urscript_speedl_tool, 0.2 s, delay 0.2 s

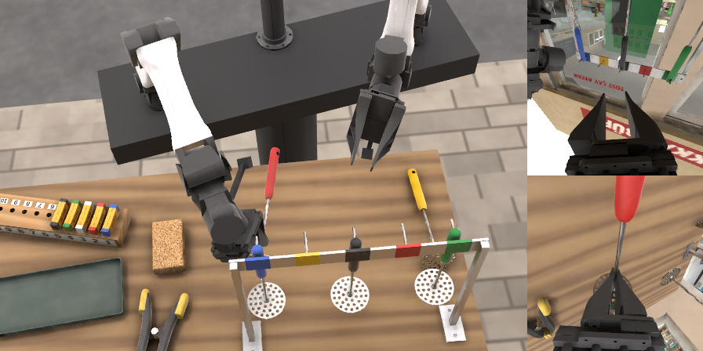R -86 1135 613, 37 90 -23, 88 -41 -23, 4. L 101 978 676, -26 -24 -93, 94 16 -31, 32. Camera 1228, -6 83 56, 100 8 0

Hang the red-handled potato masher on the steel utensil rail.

speedl(in_tool([0.018, 0.042, -0.041, -0.07, 0.32, 0.62]), a=5) # right
rq_move(255) # right
speedl(in_tool([0.000, 0.000, 0.000, 0.00, 0.00, 0.00]), a=5) # left
rq_move(147) # left
